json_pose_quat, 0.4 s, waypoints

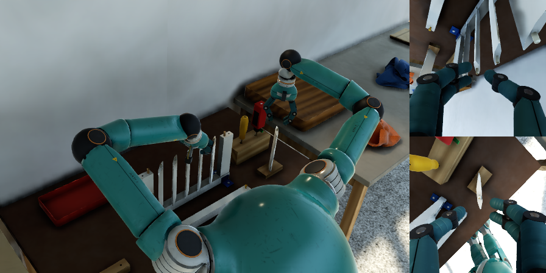R 457 -450 1017, 1 1 -100, -70 -71 -2, 36, tips 0 -27 145, 12 26 147, -12 26 147. L 479 -108 1011, 40 -48 -78, 78 62 2, 18, tips 0 18 145, 12 -17 146, -12 -17 146. Base. Camera -460 610 1935, 63 -50 -60, -59 -81 6
{"right": {"position": [0.457, -0.450, 1.017], "rotation": [0.007, -0.924, 0.381, -0.003], "gripper": 0.036, "thumb": [0.000, -0.027, 0.145], "index": [0.012, 0.026, 0.147], "middle": [-0.012, 0.026, 0.147]}, "left": {"position": [0.479, -0.108, 1.011], "rotation": [0.302, 0.413, 0.849, -0.133], "gripper": 0.018, "thumb": [0.000, 0.018, 0.145], "index": [0.012, -0.017, 0.146], "middle": [-0.012, -0.017, 0.146]}, "base": [0.000, 0.000, 0.000]}

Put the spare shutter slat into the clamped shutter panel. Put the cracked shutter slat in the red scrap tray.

{"right": {"position": [0.459, -0.457, 1.016], "rotation": [0.004, -0.927, 0.374, -0.004], "gripper": 0.035, "thumb": [0.000, -0.027, 0.146]}, "left": {"position": [0.498, -0.134, 1.012], "rotation": [0.338, 0.340, 0.868, -0.130], "middle": [-0.012, -0.017, 0.147]}}
